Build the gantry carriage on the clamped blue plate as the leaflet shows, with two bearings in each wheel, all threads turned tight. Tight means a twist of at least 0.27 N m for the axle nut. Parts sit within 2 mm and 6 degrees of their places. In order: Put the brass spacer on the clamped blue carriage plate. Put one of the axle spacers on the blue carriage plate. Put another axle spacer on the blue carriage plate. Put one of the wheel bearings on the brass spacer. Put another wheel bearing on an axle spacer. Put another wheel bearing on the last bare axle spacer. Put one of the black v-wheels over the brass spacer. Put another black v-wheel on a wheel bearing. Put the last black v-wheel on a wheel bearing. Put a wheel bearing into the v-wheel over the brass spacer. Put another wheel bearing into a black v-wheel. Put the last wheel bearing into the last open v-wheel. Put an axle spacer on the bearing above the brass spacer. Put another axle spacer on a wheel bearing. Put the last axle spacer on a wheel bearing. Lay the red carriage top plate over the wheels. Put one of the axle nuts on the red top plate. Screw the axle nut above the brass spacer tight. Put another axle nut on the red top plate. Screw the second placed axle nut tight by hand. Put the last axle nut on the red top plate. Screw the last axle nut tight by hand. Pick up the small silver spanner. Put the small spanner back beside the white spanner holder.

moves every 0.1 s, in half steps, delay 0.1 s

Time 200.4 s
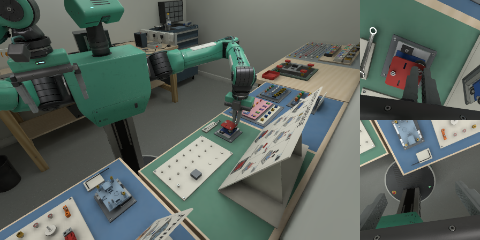C535 R417557354500600500414500449110e335530322 L557623415500600500583500444007e564563507

hold
L497498501
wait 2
L497502501
L497506501
L497508501
L497508501e503512499
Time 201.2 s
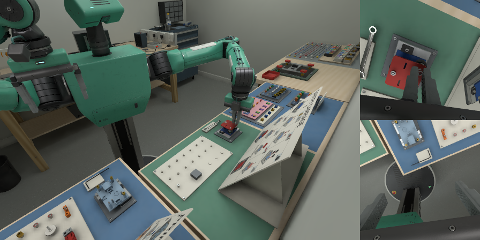C535 R417557354500600500414500449110e335530322 L556623415500600500583500444007e564563507

Le502512497
hold
hold
hold
L497502501499548502500
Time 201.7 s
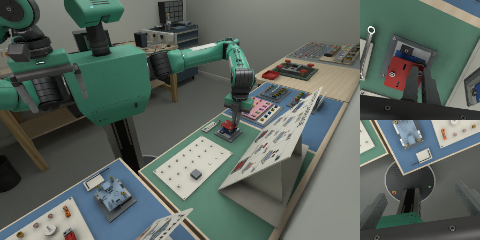C535 R417557354500600500414500449110e335530322 L557624414501600500583500444007e565565507

L497502501500596500500
L496502502500614500500e500498500
L496502502500616500500
L496502502500616500500
L496502502502616501500
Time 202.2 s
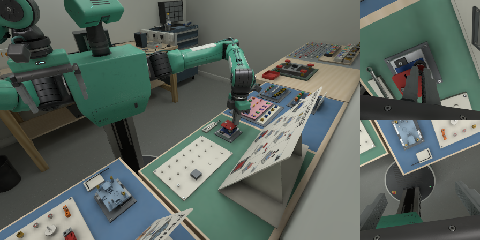C535 R417557354500600500414500449110e335530322 L557624414501600499497499400007e565566507

L496502502502616501500e501492496
L496502502500616500500
L496502502500616500500
L496502502501616498500
L496502502501618498500
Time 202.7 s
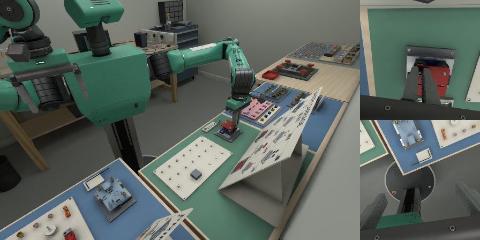C535 R417557354500600500414500449110e335530322 L557624415501600499410500456007e564566507

L496502502502616501500e501496498
L496502502502616501500
L498502503501616498500
L498502503501616498500
L498502503503616499500e502496494
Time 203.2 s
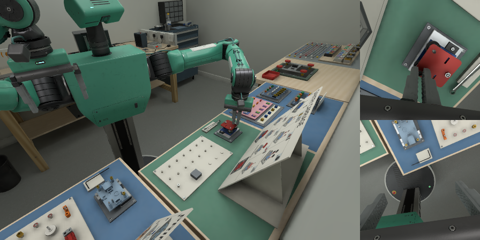C535 R417557354500600500414500449110e335530322 L557624415501600499414501551007e564566507

L498502503502616501500
L498502503500616500500
L498502503500616500500
L498502503501616498500e501494496
L499502502501616498500
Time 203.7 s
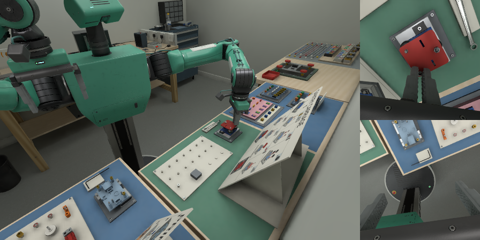C535 R417557354500600500414500449110e335530322 L557624414500600499516500599007e564566507

L499502502500616500500
L499502502500616500500
L497502501500608500500
L499502502500568500500
hold
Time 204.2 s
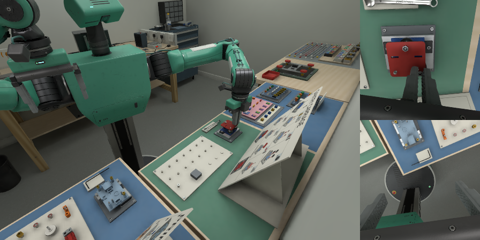C535 R417557354500600500414500449110e335530322 L557624414500600499589500545007e565566507

L499502502501504498500
hold
L499502502500500500510
L499502502500500500507
hold
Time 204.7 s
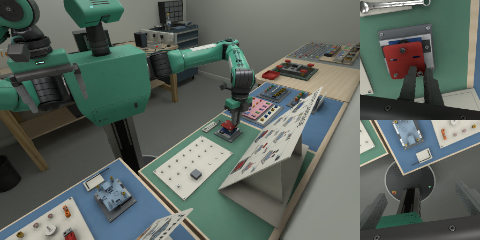C535 R417557354500600500414500449110e335530322 L557625415500600500590500544016e565566507

L497496501
L496496502500492500500
L496494502500452500500e499490497
L497494501500408500500
L498494499500390500500
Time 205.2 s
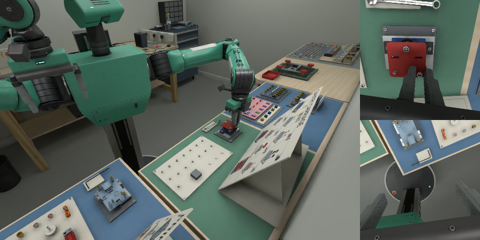C535 R417557354500600500414500449110e335530322 L556624415500600500569500573014e565565507

L497498501500386500500
L498498503500386500500
L499498502498386499500e499492497
L497498501498384499500
L497496501500384500500
